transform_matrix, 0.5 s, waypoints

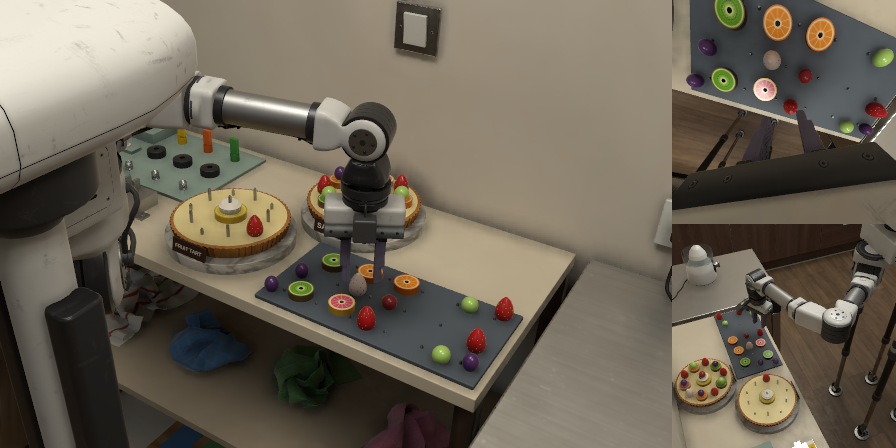R 659 -99 98, 0 0 -100, 52 -85 0, 35. Base. Camera -147 -550 729, 73 45 -51, 54 -84 3
matrix: 0.854 0.520 0.000 0.659 0.520 -0.854 -0.004 -0.099 -0.002 0.003 -1.000 0.098; gripper: 0.035
base: 0.000 0.000 0.000

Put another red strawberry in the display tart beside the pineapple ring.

matrix: 0.870 0.493 -0.001 0.656 0.493 -0.870 -0.001 -0.115 -0.001 0.000 -1.000 0.068
